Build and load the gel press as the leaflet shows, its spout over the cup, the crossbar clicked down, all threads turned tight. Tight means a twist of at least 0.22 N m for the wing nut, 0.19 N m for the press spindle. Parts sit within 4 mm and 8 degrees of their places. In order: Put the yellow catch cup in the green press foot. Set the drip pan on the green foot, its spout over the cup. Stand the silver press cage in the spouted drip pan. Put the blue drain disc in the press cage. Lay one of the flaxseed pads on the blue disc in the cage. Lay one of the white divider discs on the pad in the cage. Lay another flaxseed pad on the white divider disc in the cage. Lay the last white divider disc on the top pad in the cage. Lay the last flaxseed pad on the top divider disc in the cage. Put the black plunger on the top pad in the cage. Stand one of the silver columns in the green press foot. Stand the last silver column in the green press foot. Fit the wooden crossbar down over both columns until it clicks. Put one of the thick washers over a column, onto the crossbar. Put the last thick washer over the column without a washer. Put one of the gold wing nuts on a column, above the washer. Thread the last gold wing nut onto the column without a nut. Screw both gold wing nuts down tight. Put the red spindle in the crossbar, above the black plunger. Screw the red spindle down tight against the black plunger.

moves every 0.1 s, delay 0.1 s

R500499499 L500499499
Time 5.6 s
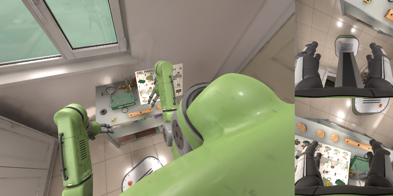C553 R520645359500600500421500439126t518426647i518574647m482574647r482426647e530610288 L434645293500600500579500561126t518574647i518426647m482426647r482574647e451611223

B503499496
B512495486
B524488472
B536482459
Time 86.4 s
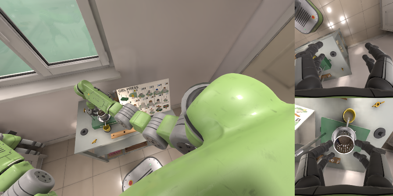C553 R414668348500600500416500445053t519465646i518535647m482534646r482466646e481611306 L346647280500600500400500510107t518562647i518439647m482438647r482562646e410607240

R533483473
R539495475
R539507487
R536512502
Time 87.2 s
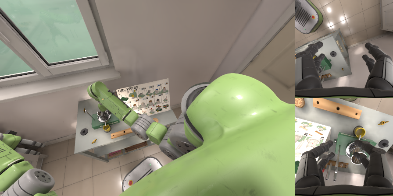C553 R435667344500600500416500445053t519465646i518535647m482534646r482465646e497621300 L346647280500600500400500510107t518562647i518439647m482438647r482562646e409607241

hold
hold
hold
B500499500
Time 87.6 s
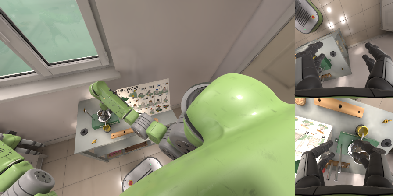C553 R436668345500600500416500445053t519465646i518535647m482534646r482465646e497621300 L346647280500600500400500510107t518562647i518439647m482438647r482562646e409607241

B498496502
B494490505
B490482508
B486475511
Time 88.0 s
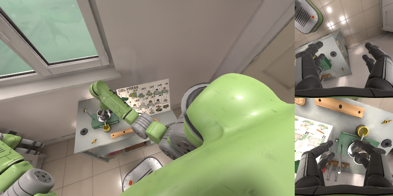C553 R436668345500600500416500445053t519465646i518535647m482534646r482465646e500621300 L347647280501600500400501510107t518562647i518439647m482438647r482562646e412607240

B482468515
B478461518
B475454520
B472449522
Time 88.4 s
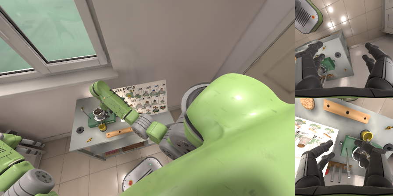C553 R436668345500600500416500445053t519465646i518535647m482534646r482465646e500621300 L347647280500600500400500510107t518562647i518439647m482438647r482562646e413607241

B469445525
B468441527
B466438528
B465435529
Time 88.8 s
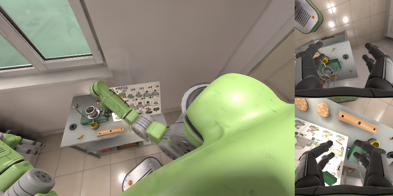C553 R436668345500600500416500445053t519465646i518535647m482534646r482465646e500621300 L347647280500600500400500510107t518562647i518439647m482438647r482562646e413607240

B464435530
B465434530
R501500500 B465434530
B465435529
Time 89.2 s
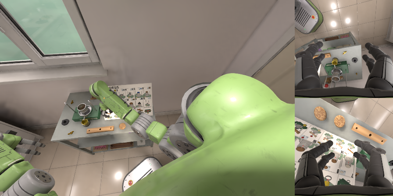C553 R436668345500600500416500445053t519465646i518535647m482534646r482465646e496621300 L346647280500600500400500510107t518562647i518439647m482438647r482562646e409607241

B466439528
B468442526
B471446524
B473450522
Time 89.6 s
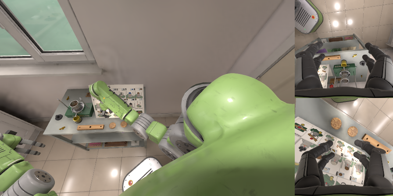C553 R435668345500600500416500445053t519465646i518535647m482534646r482465646e498621300 L346647280500600500400500510107t518562647i518439647m482438647r482562646e411607241

B476456520
B479462518
B483469514
B486476511
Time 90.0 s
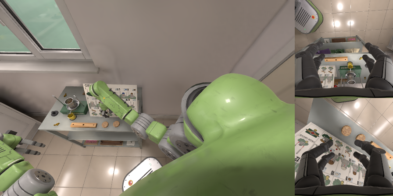C553 R435668345500600500416500445053t519465646i518535647m482534646r482465646e495621300 L346646280500600500400500510107t518562647i518439647m482438647r482562646e408607241

B490484508
B495492504
hold
hold
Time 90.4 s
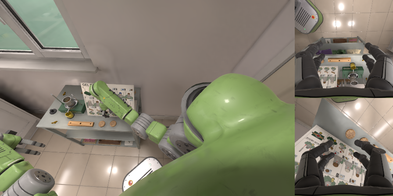C553 R435668345500600500416500445053t519465646i518535647m482534646r482465646e495621300 L346646280500600500400500510107t518562647i518439647m482438647r482562646e408607241

hold
hold
hold
hold
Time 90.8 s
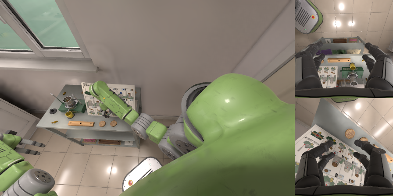C553 R436668345500600500416500445053t519465646i518535647m482534646r482465646e498621300 L347647280500600500400500510107t518562647i518439647m482438647r482562646e410607241

hold
hold
hold
hold
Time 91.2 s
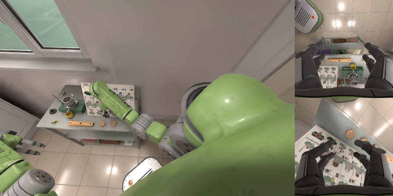C553 R436668345500600500416500445053t519465646i518535647m482534646r482465646e497621300 L346647280500600500400500510107t518562647i518439647m482438647r482562646e409607241

B499497504
B497490512
B495482521
B494474529
